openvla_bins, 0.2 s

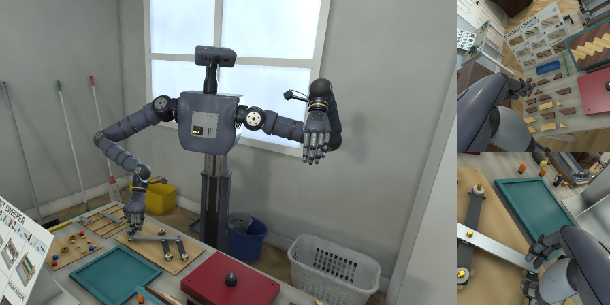R -372 303 1121, -3 95 30, -7 30 -95, 24, tips 14 27 124, 24 66 125, 7 66 125, -10 40 66, -22 39 59. L 249 4 852, -6 95 30, 27 -28 92, 96, tips 15 12 123, 21 -106 124, 4 -106 125, -13 -107 122, -28 -104 102. Base. Camera 718, 6 -95 -30

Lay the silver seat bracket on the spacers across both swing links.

91 122 139 127 143 133 64 128 128 128 128 128 128 128 128 128 128 128 128 128 128 128 128 128 128 128 128 128 255 128 128 128 128 128 128 128 128 128 128 128 128 128 128 128 128 128 128
